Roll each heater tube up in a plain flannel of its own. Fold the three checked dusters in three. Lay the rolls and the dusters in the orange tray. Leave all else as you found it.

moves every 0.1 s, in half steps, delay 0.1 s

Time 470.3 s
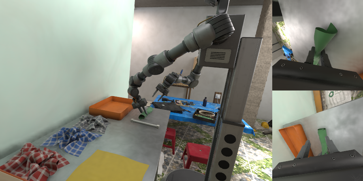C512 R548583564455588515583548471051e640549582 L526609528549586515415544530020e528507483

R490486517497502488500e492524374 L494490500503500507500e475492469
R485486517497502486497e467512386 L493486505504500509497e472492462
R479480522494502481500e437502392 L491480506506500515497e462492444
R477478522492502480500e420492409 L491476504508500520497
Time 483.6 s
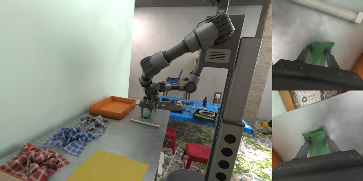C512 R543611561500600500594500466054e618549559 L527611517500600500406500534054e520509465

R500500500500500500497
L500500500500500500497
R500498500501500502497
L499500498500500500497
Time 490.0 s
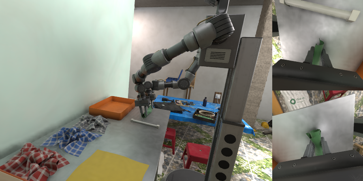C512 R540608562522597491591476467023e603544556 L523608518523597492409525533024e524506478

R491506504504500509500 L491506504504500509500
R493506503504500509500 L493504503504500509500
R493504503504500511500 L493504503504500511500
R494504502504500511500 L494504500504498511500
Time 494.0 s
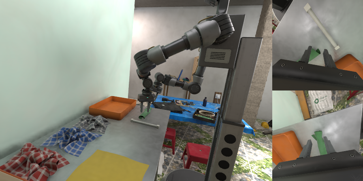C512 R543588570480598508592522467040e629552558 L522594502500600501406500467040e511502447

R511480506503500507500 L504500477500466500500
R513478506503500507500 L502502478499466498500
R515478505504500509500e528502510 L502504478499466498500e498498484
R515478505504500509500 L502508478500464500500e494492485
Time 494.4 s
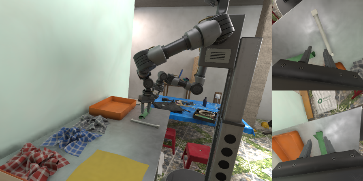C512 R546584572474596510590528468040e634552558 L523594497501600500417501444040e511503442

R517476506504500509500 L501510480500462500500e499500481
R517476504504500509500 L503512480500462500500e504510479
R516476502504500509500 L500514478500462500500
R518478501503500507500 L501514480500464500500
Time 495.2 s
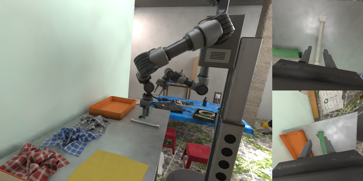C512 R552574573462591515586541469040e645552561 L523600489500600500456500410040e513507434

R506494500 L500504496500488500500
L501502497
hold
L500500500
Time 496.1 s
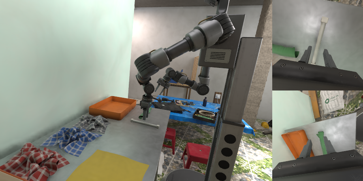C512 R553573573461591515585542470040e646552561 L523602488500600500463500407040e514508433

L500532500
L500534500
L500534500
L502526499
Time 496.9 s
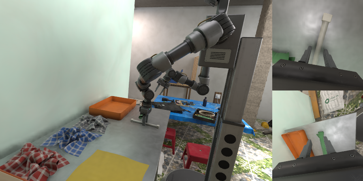C512 R553573573461591515585542470040e646552561 L523611488500600500463500407040e517513434

hold
L500500500500500500497
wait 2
L500500500500500500497
hold
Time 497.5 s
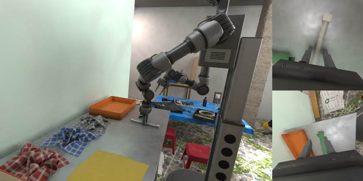C512 R553573573461591515585542470040e646552561 L523611488500600500463500407034e517513434

L500500500500500500497
hold
L500500500500500500497
hold
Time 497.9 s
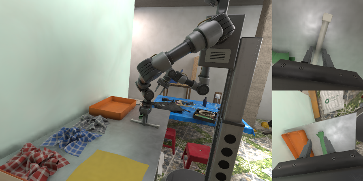C512 R553573573461591515585542470040e646552561 L523611488500600500463500407031e517513434

L500500500500500500497
hold
L502500499500500500497
hold
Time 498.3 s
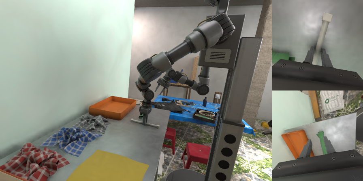C512 R553573573461591515585542470040e646552561 L523611488500600500463500407022e517513434

L500500500500500500497
hold
L500500500500500500497
hold
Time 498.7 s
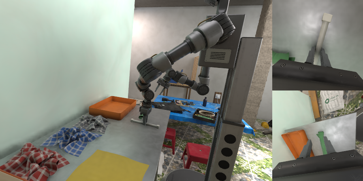C512 R553573573461591515585542470040e646552561 L524612488500600500463500407017e517513434

L500500500500500500497
hold
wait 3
L499488498500502500500
L499476498500506500500e488482498
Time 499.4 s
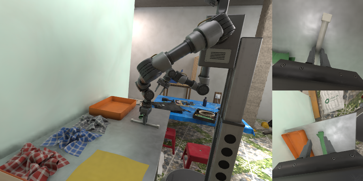C512 R553573573461591515585542470040e646552561 L524611488500600500462500407016e517513434

L499464498500510500500e482474499
L499458498500514500500
L499458496500516500500
L499464496500516500500
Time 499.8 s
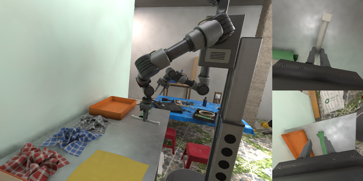C512 R553573573461591515585542470040e646552561 L523603487500600500454500411016e513508433

L499474496500518500500
L498480494498520501500
L498482494498524501500
L497484493499526503500
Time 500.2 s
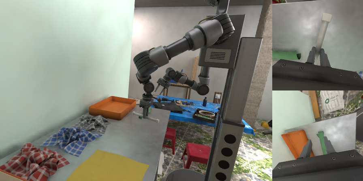C512 R553573573461591515585542470040e646552561 L523598486500600500441500419016e511504432

L496484491499528503500
L496484491499530503500
L496484491499532503500
L496486491500534504500
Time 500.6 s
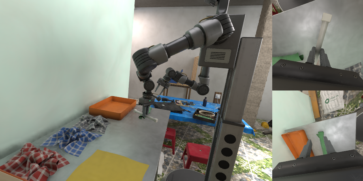C512 R553573573461591515585542470040e646552561 L522595484498600500427498432016e510502431

L496486489500534504500
L496486489498536505500e491482495
L494488490498536505500e490480497
L494488490498538505500
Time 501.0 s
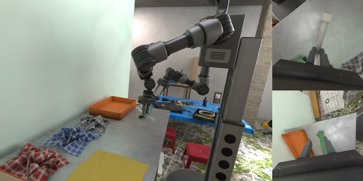C512 R553573573461591515585542470040e646552561 L521592482494600500410494457016e508498429

L495488487498538505500
L495488487498538505500
L495490487500536504500
L496490489500536504500
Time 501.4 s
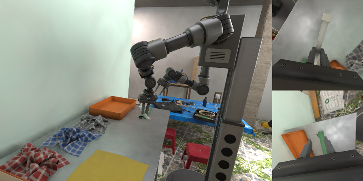C512 R553573573461591515585542470040e646552561 L520589479490600501402491483016e507495427

L496490489498536505500
L496490489498534505500
L494492490500532504500
L496492489500532504500
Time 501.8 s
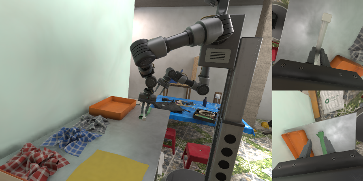C512 R553573573461591515585542470040e646552561 L519587477488599503401487506016e507493425

L496494489500530504500e497486488
L496494491500526504500
L497494493499522503500
L498496494499520503500
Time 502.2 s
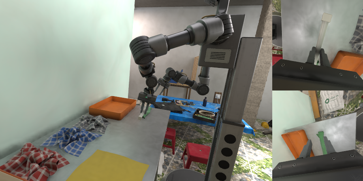C512 R553573573461591515585542470040e646552561 L518586475485599505405485527016e506491421

L498498494499516503500
L498498494499514503500
L499498496501510502500
L500498500501506502500
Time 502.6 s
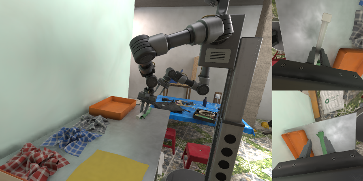C512 R553573573461591515585542470040e646552561 L517586474484599507409483538016e506490419

hold
hold
hold
B500500502
B500500506
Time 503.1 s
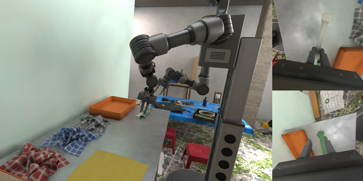C512 R553573573461591515585542470040e646552561 L517586474484598507410482539016e506490418

B500500513
B500500521
L501500497 B500500528
B500500535
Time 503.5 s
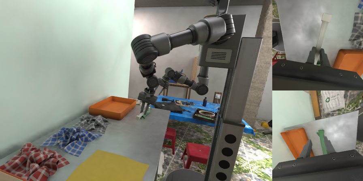C512 R550573569460591513587542473040e642552561 L518586469484598506408483535016e510490411

R499498498 B500500541
L499500498 B500500548
B500500553
B500500559
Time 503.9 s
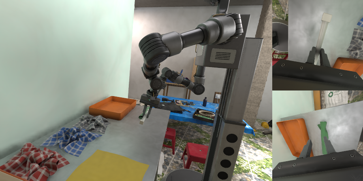C512 R540573558459591508589542485040e632552561 L521586454483598504404483523016e522490395

R500500498 B500500564
L502498498 B500500568
R500500500 B500500572
B500500576
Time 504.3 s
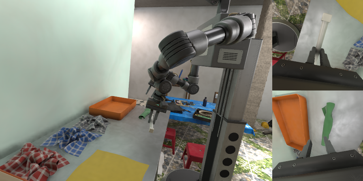C512 R528573538458591500591542502040e617552560 L530586433483598501402483504016e543490374

R500500500500498500500 B500500579
B500500583
B500500584
B500500586
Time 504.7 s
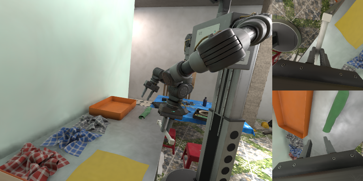C512 R520573515459591491588542522040e605552555 L544585413483598497403483484016e565490360

B500500587
B500500587
B500500586
B500500585
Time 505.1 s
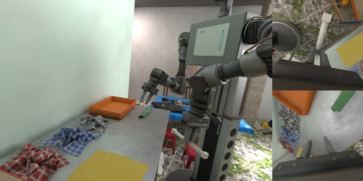C512 R517573482463591480578542546040e586552542 L569585390484598492411483457016e609490344

B500500583
B500500581
B500500578
B500500575
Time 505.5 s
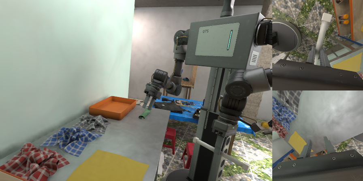C512 R522573453469591472565542563040e574552529 L595585377487598489425483437016e645490343

B500500570
B500500567
B500500561
B500500555
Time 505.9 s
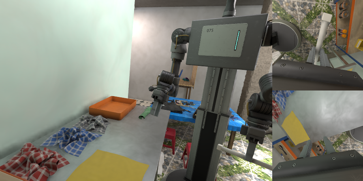C512 R531573433475591466552542574040e569552519 L617585372489598486437483424016e667490346

L498500501 B500500550
B500500544
R499500503 B500500538
B500500532
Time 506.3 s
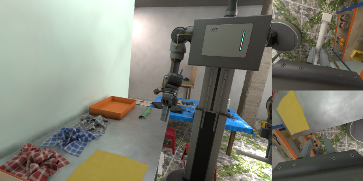C512 R542573417481591463539542582040e564552507 L636586371491598485451482415016e692490354

B500500525
B500500518
R498500501500502500500 L497498499 B500500510
B501500503
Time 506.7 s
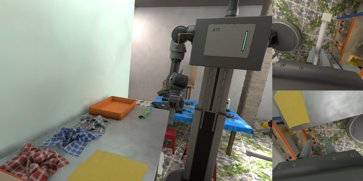C512 R547573411483591461534542584040e563552503 L644586371492598484457482412016e699490358

B507500500
R498500501 L498500501 B516500499
B526500500
R498504495500500500500 L498504495502500499500 B536500500
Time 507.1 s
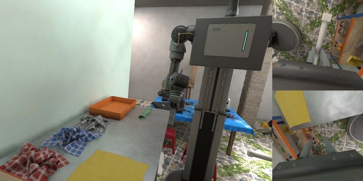C512 R545573408483591461534542584040e560552498 L642585368492598484457482412016e697490352

B545500500
R498502495 B552500500
B559500500
B564500500
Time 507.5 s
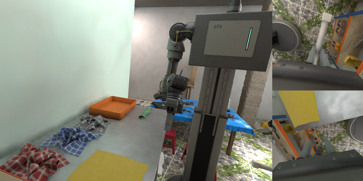C512 R537573389483591461534543584040e551552478 L634585349493599484457483411016e688490332

B568500500
B569500500
B570500500
B569500500
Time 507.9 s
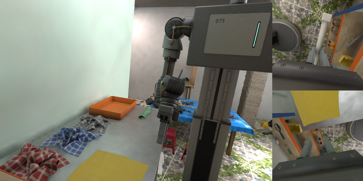C512 R525573362483591461534542584040e539552451 L622586322493599485457483411016e676490306

B566500500
B561500500
B555500500
B549500500
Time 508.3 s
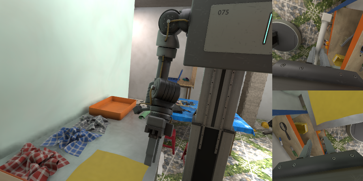C512 R513573337483591461534542584040e528552427 L611586297493599485457483411016e665490281

B541500500
B532500500
B522500501
B512500500
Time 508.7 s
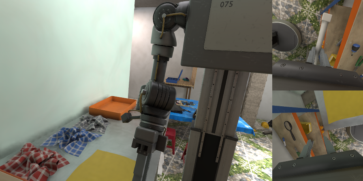C512 R507573323483591462534542584040e523552416 L604586283493599485457483411016e660490270

B504500498
B500500493
B499500486
B499500478
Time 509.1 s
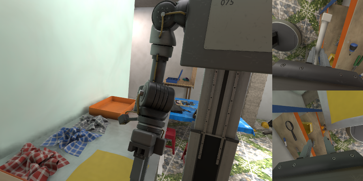C512 R506573321483591461534542584040e522552413 L603586281493599485456483412016e658490267

R497502499 B500500470
L497500499 B500500463
B500500456
B500500450
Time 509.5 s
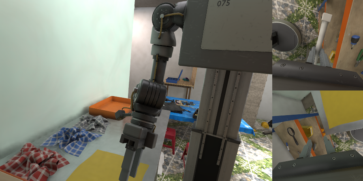C512 R498573330479591463542542580040e524552422 L591586280491599485448483416016e642490261

R499498503 B500500444
L498500501 B500500439
B500500434
L498500501 B500500428
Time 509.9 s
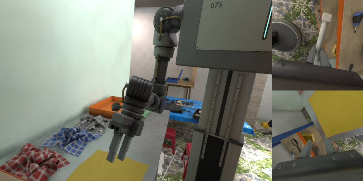C512 R488573348473591467555542572040e530552434 L571586283489599487435483426016e617490254

R500500503 B500500424
L499498501 B500500421
B500500420
B500500417
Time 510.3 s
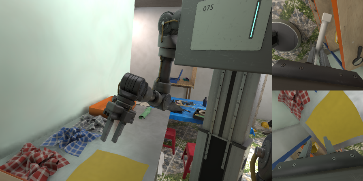C512 R480573370467591473568542559040e537552444 L548586290487599490421483441016e591490253

B500500416
L500500500500502500500 B500500413
B500500414
B500500416
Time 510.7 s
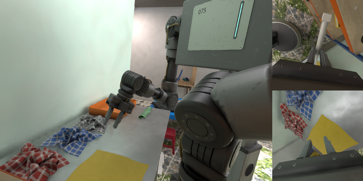C512 R477573403461591484582542538040e554552460 L520586307484599494408483466016e546490261

B500500417
B500500418
B500500420
B500500424
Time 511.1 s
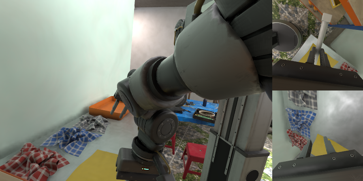C512 R481573431458591494589542517040e570552467 L499586327483599498402483489016e514490276

B500500429
B500500433
B500500438
R500500498 L502500498 B500500443
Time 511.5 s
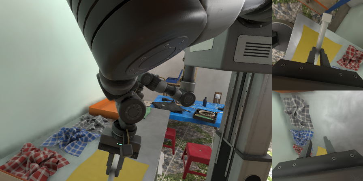C512 R491573454458591502591542498040e584552471 L487586349483599501402483510016e491490295

B500500450
B500500456
B500500463
B500500470
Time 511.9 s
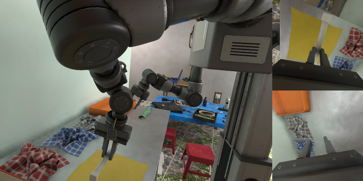C512 R500573468458591508589542485040e594552472 L481586365483599504404483524016e478490309

L502498498 B500500477
R500500498 L501498498500498500500 B500500484
B500500492
hold
